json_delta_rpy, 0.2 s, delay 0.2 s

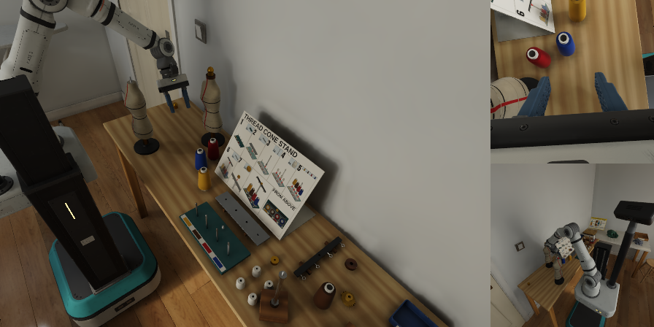R -116 -502 259, -47 3 -88, 5 100 0, 57. Base. Camera -1047 -66 919, 55 -47 -69, -61 -79 5

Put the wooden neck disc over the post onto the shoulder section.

{"arm": {"position": {"x": -11.0, "y": -7.1, "z": -9.5}, "rotation": {"roll": 0.1, "pitch": 0.3, "yaw": 4.0}}}
